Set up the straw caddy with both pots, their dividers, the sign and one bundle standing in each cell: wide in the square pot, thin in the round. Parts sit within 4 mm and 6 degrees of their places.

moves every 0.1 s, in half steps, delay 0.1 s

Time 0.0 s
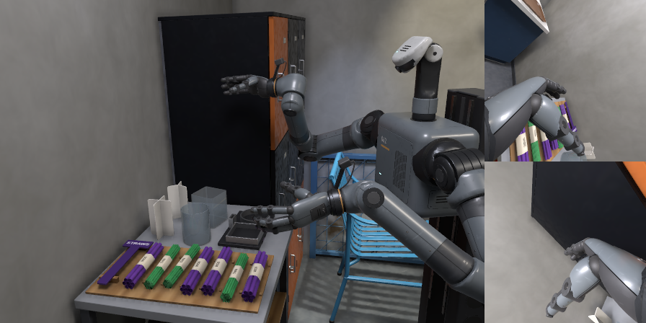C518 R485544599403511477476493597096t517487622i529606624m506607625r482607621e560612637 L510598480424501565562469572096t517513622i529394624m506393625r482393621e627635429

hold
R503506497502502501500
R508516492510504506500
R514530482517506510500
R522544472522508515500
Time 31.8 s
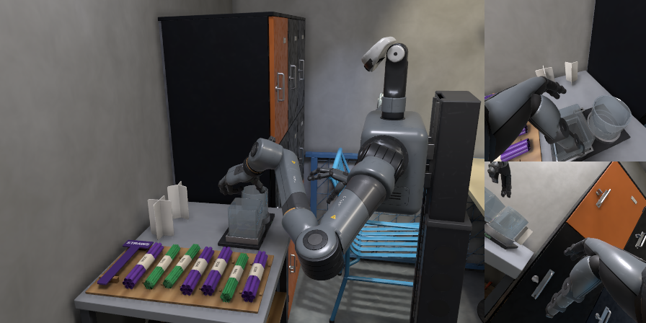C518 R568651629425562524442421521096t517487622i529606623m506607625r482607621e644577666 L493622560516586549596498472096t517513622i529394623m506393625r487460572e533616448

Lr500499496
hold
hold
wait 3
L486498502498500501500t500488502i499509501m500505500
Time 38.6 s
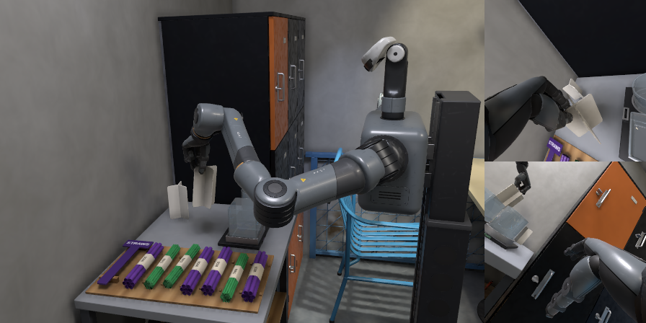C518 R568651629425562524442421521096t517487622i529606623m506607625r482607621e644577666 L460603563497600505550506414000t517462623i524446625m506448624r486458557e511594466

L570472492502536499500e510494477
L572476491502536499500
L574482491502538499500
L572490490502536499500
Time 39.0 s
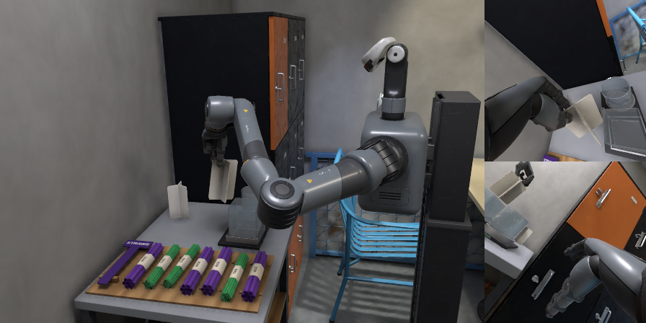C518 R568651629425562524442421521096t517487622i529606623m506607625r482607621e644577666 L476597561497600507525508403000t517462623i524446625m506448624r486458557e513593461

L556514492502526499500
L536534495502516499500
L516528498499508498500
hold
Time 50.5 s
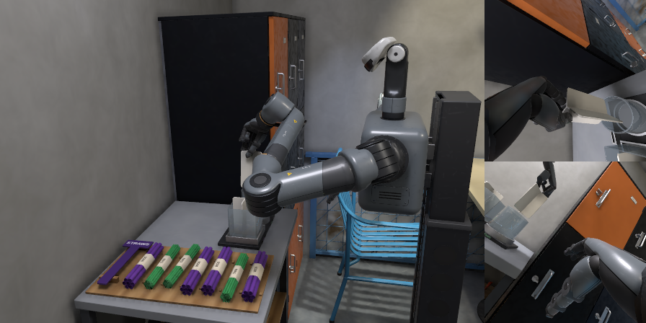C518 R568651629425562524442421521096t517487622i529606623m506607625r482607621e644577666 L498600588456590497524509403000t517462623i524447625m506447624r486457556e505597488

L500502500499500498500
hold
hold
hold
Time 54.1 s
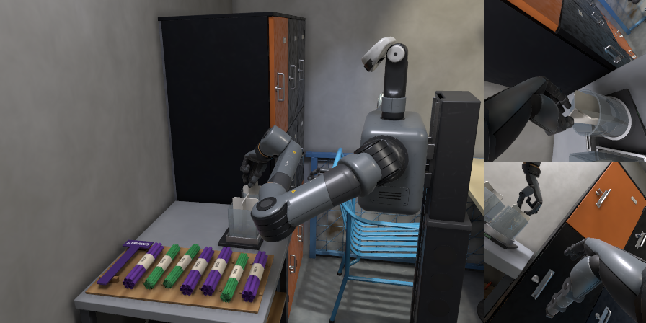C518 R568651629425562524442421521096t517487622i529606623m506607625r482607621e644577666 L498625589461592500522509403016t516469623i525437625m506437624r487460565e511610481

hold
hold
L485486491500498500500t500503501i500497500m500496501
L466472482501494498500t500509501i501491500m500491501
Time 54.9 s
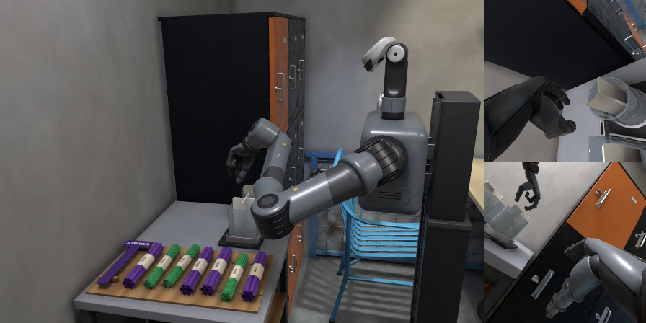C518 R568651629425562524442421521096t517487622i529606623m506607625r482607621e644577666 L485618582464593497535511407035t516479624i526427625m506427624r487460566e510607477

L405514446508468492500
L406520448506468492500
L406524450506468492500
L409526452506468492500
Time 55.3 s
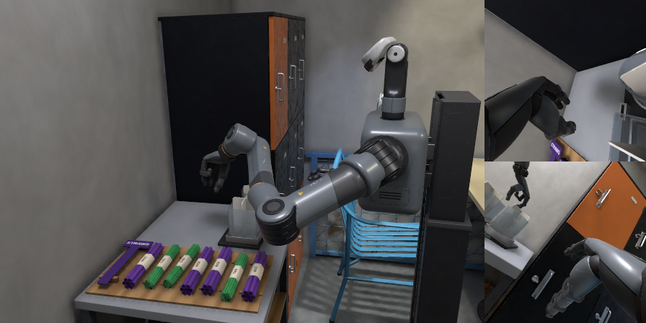C518 R568651629425562524442421521096t517487622i529606623m506607625r482607621e644577666 L465621570472596495556512418036t516480623i526427625m506427624r487460566e513607471

L408530450506468492500
L408530450506468492500
L408532450506468492500
L410534449506468492500
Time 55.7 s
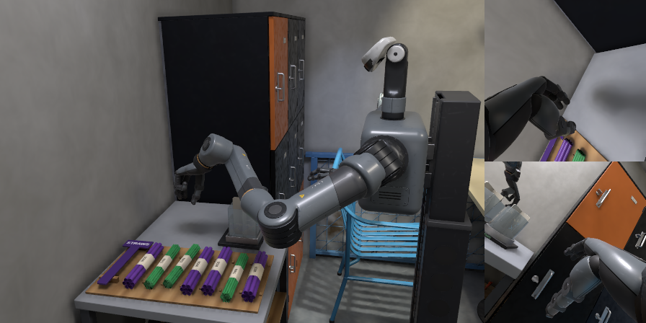C518 R568651629425562524442421521096t517487622i529606623m506607625r482607621e644577666 L446628560480598494575511435036t516480623i526427625m506427624r487460566e514609470

L411534451506468492500e493498514
L411534451506468492500e491494519
L411536451506470492500
L413540452506470492500
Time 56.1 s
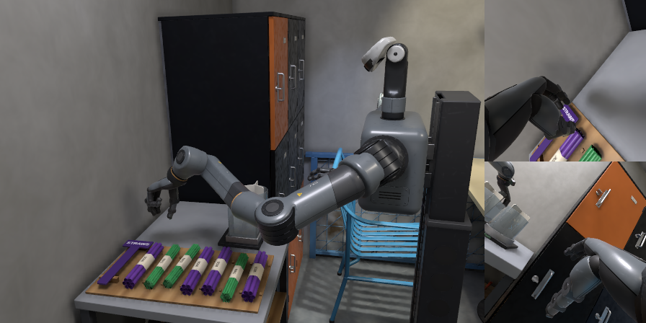C518 R568651629425562525442421521096t517487622i529606623m506607625r482607621e644577666 L426636549489599495589508454036t516480623i526427625m506427624r487460566e512609473

L413540452506470492500
L416542456507472494500
L435542465505480497500
L459540476502488499500
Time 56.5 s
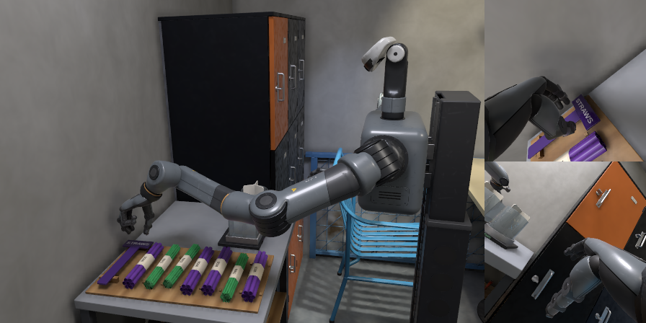C518 R568651629425562525442421521096t517487622i529606623m506607625r482607621e644577666 L409645539496600498597503474036t516480623i526427625m506427624r487460566e509608482

L479524489
L493508498
L501500502
L502500501500500500500
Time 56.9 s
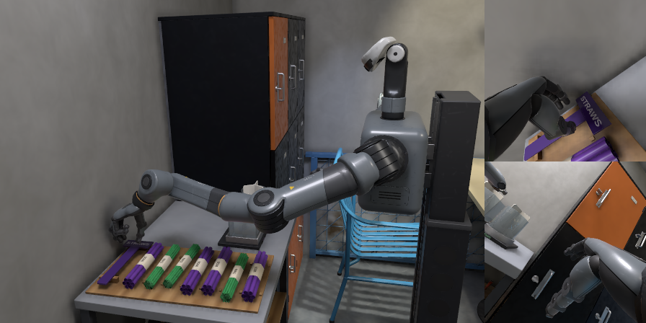C518 R568651629425562524442421521096t517487622i529606623m506607625r482607621e644577666 L405649537496600499597503478036t516480623i526427625m506427624r487460566e508608486

L500500500
hold
hold
hold
L502518499
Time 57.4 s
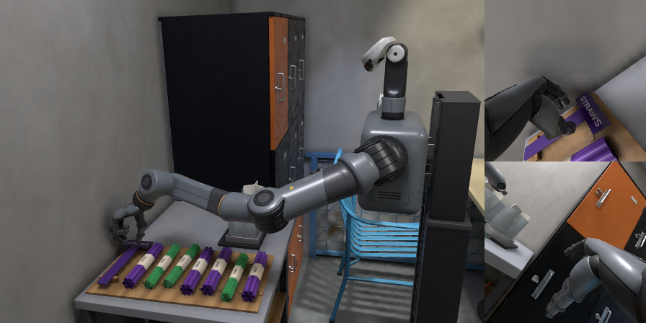C518 R568651629425562524442421521096t517487622i529606623m506607625r482607621e644577666 L405649537496600499597503478036t516480623i526427625m506427624r487460566e508608486

L502538499
L501546498
L499540498
L500534500
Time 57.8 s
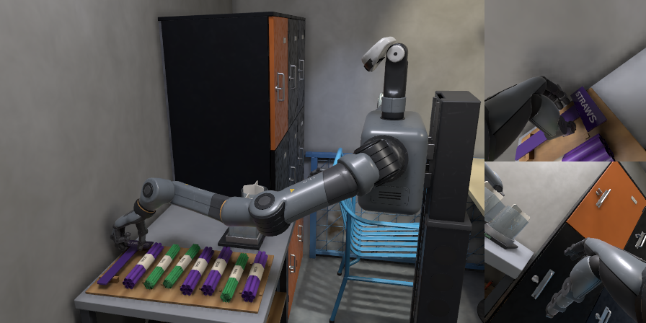C518 R568651629425562524442421521096t517487622i529606623m506607625r482607621e644577666 L405656536496600498597503478036t516480623i526427625m506427624r487460566e509610487

L501526502
hold
L500504500
hold
Lt501501500
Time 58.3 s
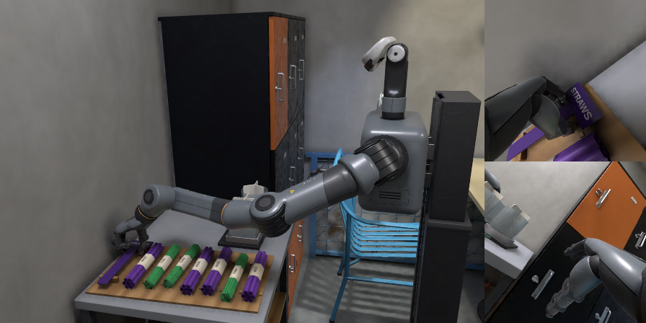C518 R568651629425562524442421521096t517487622i529606623m506607625r482607621e644577666 L405660537496600498597503478036t516480623i526427625m506427624r487460566e510612489

L499502498
L499494498
L500486500
L500486500
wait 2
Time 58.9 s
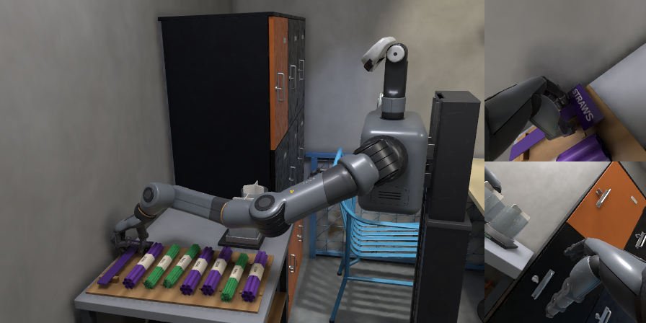C518 R568651629425562524442421521096t517487622i529606623m506607625r482607621e644577666 L405659537496600499597503478037t517480623i526427625m506427624r487460566e510611488

hold
Lt500498500i500504500m500502500
L500498500t500495500i499506500m500504500
Lm500504500
Lt500496500i499506499m500504500
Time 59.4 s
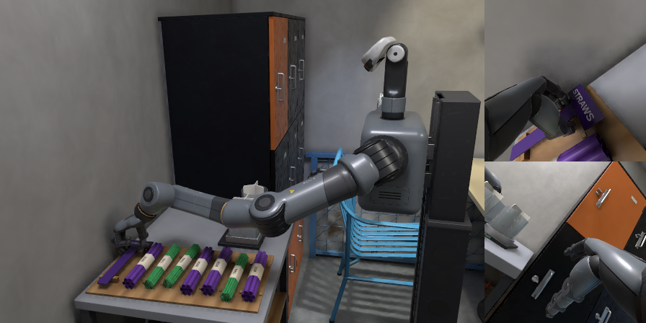C518 R568651629425562524442421521096t517487622i529606623m506607625r482607621e644577666 L405659537496600498597503478033t517479623i526430625m506429624r487460566e510611488

Lt500496500i499506499m500504500
Lt500501500i500501500m500504500
Lm500504500
Lt500496500i500502500m500500499
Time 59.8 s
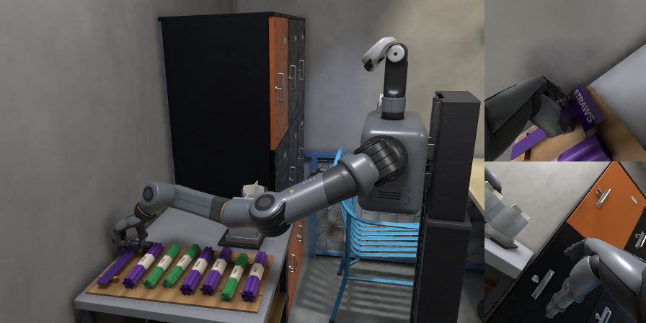C518 R568651629425562524442421521096t517487622i529606623m506607625r482607621e644577666 L405658537496600498597503478027t517477624i525433625m506433624r487460566e510611488

Lt501490498i500504499m500501499r500500498
Lt501487498i500505499m500502499r500500497
Lm500504499
Li499507498m500505499r500500497
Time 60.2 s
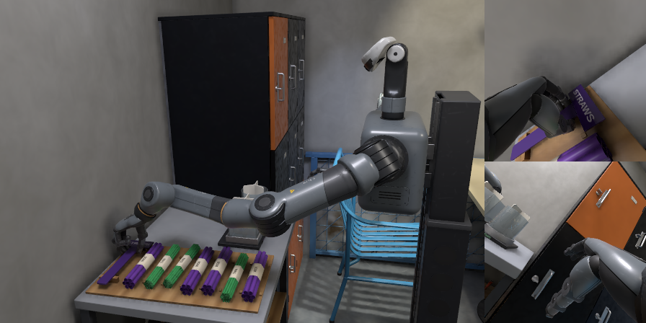C518 R568651629425562524442421521096t517487622i529606623m506607625r482607621e644577666 L405658537496600498597503478026t517476623i525433625m506433624r487460565e510611488

Lr500500497
hold
Lr500500497
hold
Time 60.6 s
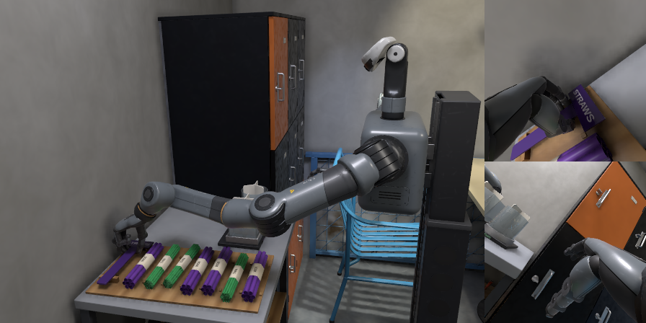C518 R568651629425562524442421521096t517487622i529606623m506607625r482607621e644577666 L405658537496600498597503478026t517476624i525434625m506433624r487460561e510611488

hold
Lr500499498
L500496500
L500474500502498499500
L502448499504494501500r500499499
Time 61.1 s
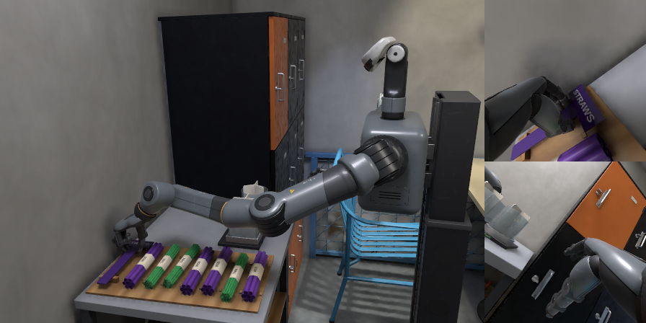C518 R568651629425562524442421521096t517487622i529606623m506607625r482607621e644577666 L405658537497600499597503478026t517476624i525434625m506433624r487459558e510611488

L507434504512484505500e501490471
L514434507517474508500
L521442511519470508500
L524450514520470507500
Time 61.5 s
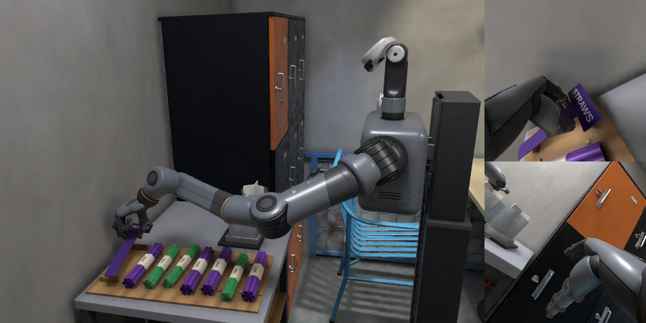C518 R568651629425562524442421521096t517487622i529606623m506607625r482607621e644577666 L407644538492599507599509492026t517476624i525434625m506433625r487458557e510610483

L527456518521470509500
L530460519519470509500
L535464522519468508500
L537466523520468507500
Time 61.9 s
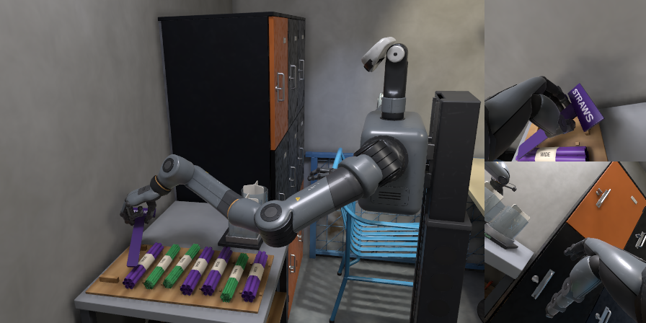C518 R568651629425562524442421521096t517487622i529606623m506607625r482607621e644577666 L413635542482597519598515516026t517476624i525434625m506433625r487458557e512613479

L538468527521470509500
L538470527519470509500
L540470527519470508500
L541474529520470507500
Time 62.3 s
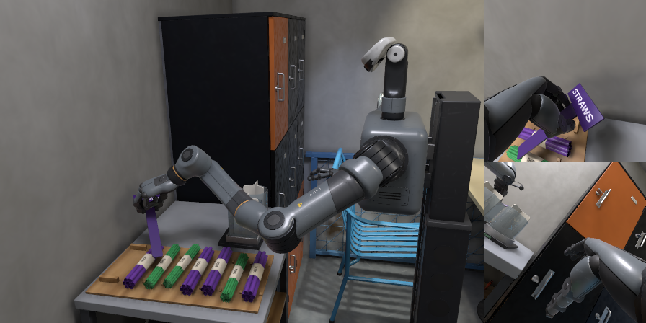C518 R568651629425562524442421521096t517487622i529606623m506607625r482607621e644577666 L420628548470591528590517541026t517476624i525434625m506433625r487458557e515618480

L541476529521470509500e506516521
L541476531519470509500e505514526
L543478530519470508500e504514532
L543478530520470507500
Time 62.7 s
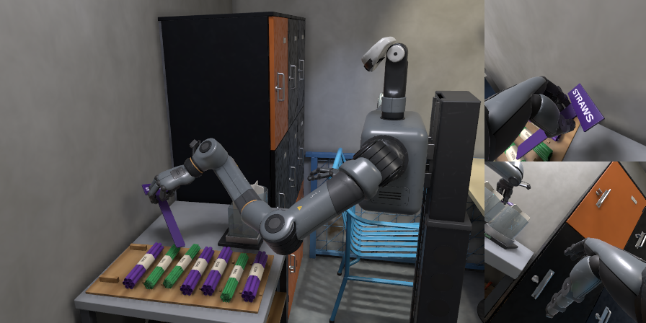C518 R568651629425562525442421521096t517487622i529606623m506607625r482607621e644577666 L429622554457584533577514562026t517476624i525434625m506433625r487458557e516622485

L543476530521470509500
L543478530519470509500
L544480532519468508500
L542480533520468507500
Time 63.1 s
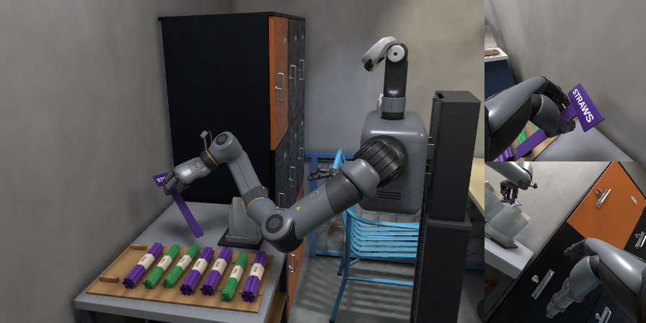C518 R568651629425562525442421521096t517487622i529606623m506607625r482607621e644577666 L438617560444576534560508580026t517476624i525434625m506433625r487458557e518626493

L542480533521470509500
L543482530519470509500
L544482532519470509500
L544480534521470509500e523508571
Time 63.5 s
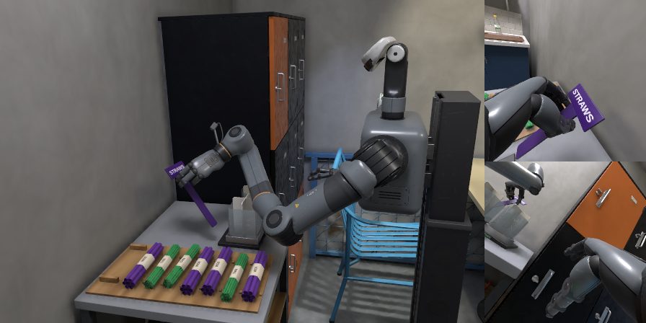C518 R568651629425562525442421521096t517487622i529606623m506607625r482607621e644577666 L447613567432567531540498592026t517476624i525434625m506433625r487458557e519627504

L542480534521470509500e552524596
L544486534519472508500e568526602
L544502532514476505500e560518577
L536512526510482506500e544512549
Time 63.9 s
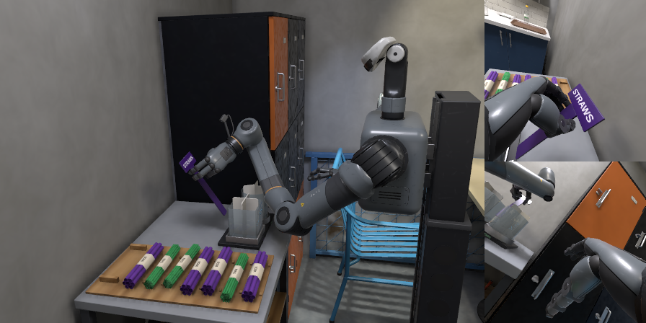C518 R568651629425562525442421521096t517487622i529606623m506607625r482607621e644577666 L456609574423558524520486597026t517476624i525434625m506433625r487458557e529631523

L518512514e525508523
L505504505502498501500
L500500500
hold
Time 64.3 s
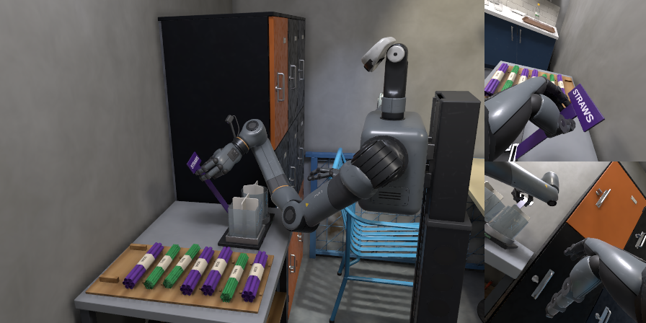C518 R568651629425562525442421521096t517487622i529606623m506607625r482607621e644577666 L459611577420556522514483597026t517476624i525434625m506433625r487458557e535633529

hold
L501506496501500496500
L504514493502498493500
L505514495
L504510499
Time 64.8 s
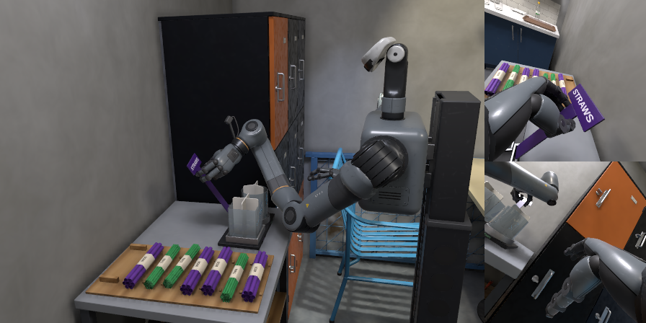C518 R568651629425562524442421521096t517487622i529606623m506607625r482607621e644577666 L460613576421558522513482597026t517476624i525434625m506433625r487458557e536633529

L501506502501500502500
L501504502502500506500
L508500498503500510500e498508484
L519496493504500514500e497512474
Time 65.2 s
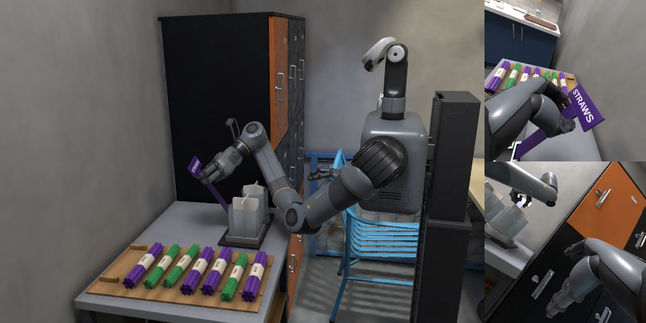C518 R568651629425562524442421521096t517487622i529606623m506607625r482607621e644577666 L460614576420556522513481597026t517476624i525434625m506433625r487458557e537635528

L534494487506500523500e504522462
L547492483509498533500e518534458
L553492482512498536500e536542464
L553492482510500537500t502489498i500505499m500505498r500499499e543542466
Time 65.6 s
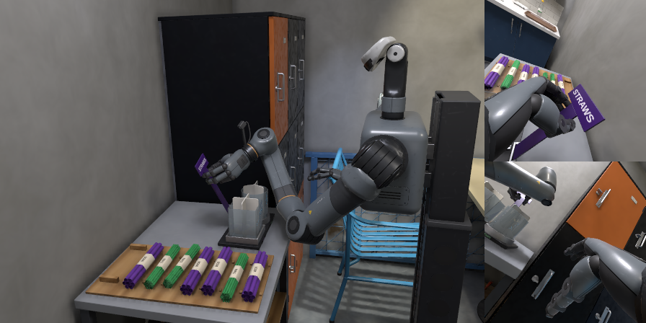C518 R568651629425562524442421521096t517487622i529606623m506607625r482607621e644577666 L466613574412541523516480597026t517476624i525434625m506433625r487458557e538639521

L546496488504500532500e539534469
L538500496497500528500e522520474
L536504511488502524500e509510481
L535508524483502521500e513508493
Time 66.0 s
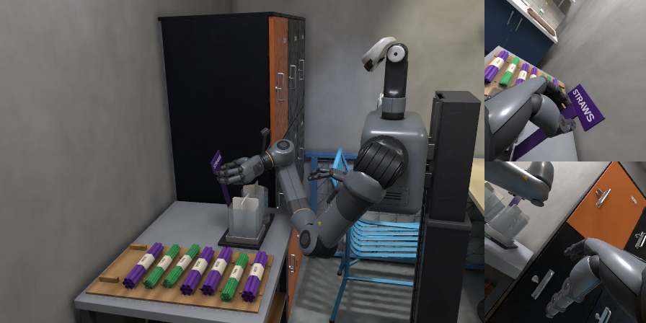C518 R568651629425562524442421521096t517487622i529606623m506607625r482607621e644577666 L476611571405518525521481596026t517476624i525434625m506433624r486457556e545646514

L530514527484502517500e521510503
L523520523487500512500e517508502
L514524515491500506500
L508526508
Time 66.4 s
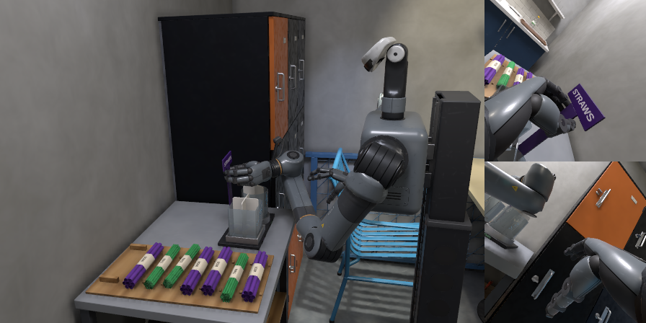C518 R568651629425562524442421521096t517487622i529606623m506607625r482607621e644577666 L483613576403509524524496597026t517476624i525434625m506433624r486457556e549648514

L505522503
L505516503
L502510501
hold
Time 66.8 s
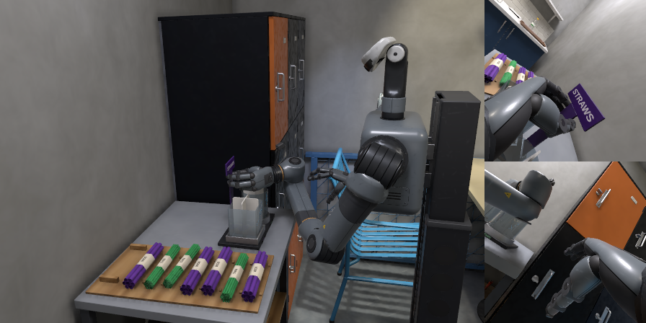C518 R568651629425562524442421521096t517487622i529606623m506607625r482607621e644577666 L484618578403508524524498597026t517476624i525434625m506433624r486457556e550649513

hold
L500502500t500494499i500503499m500503499
L500504500t499500500i500501500m500501500
Lt500501500i500499500m500499500
Lt500501500i500498500m500498500
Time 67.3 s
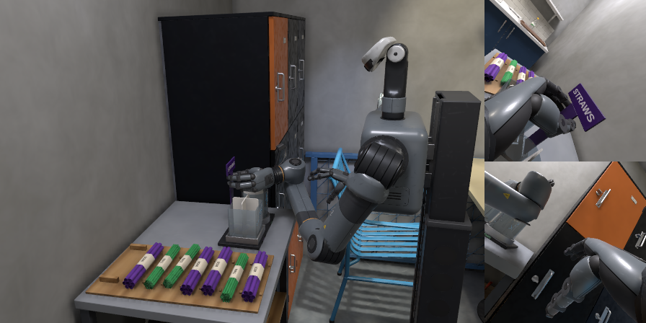C518 R568651629425562524442421521096t517487622i529606623m506607625r482607621e644577666 L484619578403508524524497597027t517477624i525433625m506433625r486457556e550649513

Lt500502500i500497500m500497500
Lt500502500i500497500m500497500
Lt500504500i501494500m500496500r500502504
Lt500502500i500496500m500496500r500503506
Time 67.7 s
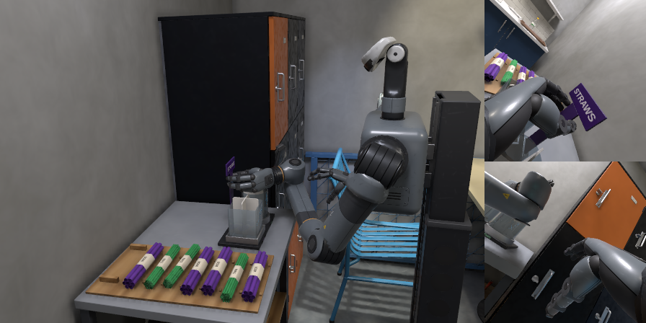C518 R568651629425562524442421521096t517487622i529606623m506607625r482607621e644577666 L484619578403508524524497597033t517479624i526430625m506430625r486457556e551649513

Lr500502507
Lr500501506
Lr500500504
L502498499r500500503
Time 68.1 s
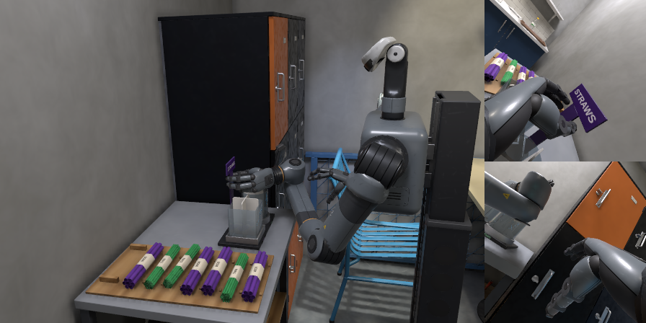C518 R568651629425562524442421521096t517487622i529606623m506607625r482607621e644577666 L484619578403508524524497597038t517481624i526427625m506426625r487460564e551649513

L519494495
L535486491e520508497
L529466492498500501500e514504507
L514450496
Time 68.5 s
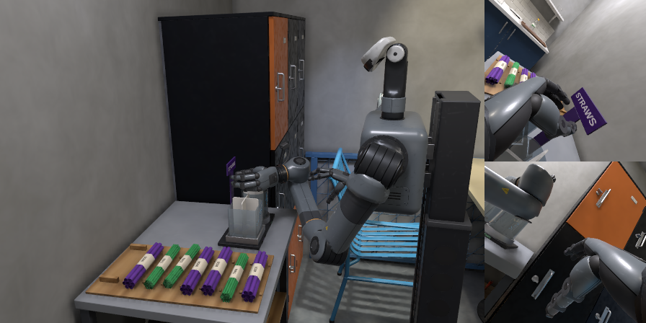C518 R568651629425562524442421521096t517487622i529606623m506607625r482607621e644577666 L489617577403508524524498597038t517481624i526427625m506426625r487460566e552650512

L502464499
hold
hold
hold
